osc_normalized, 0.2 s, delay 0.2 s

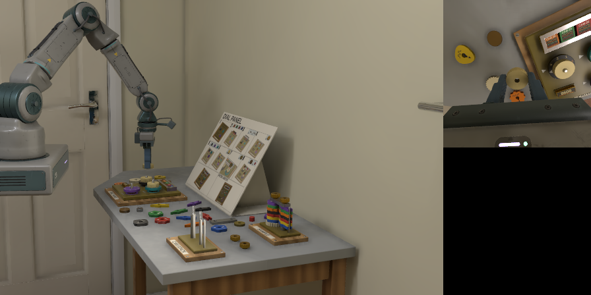R 434 300 83, 0 0 -100, -5 -100 0, 37. Base. Camera 449 -1768 513, 12 98 -18, 99 -12 1

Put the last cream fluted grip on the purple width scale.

[-0.088, -0.329, 0.054, 0.009, 0.010, 0.014, 0.50, 0.000, 0.000, 0.000]
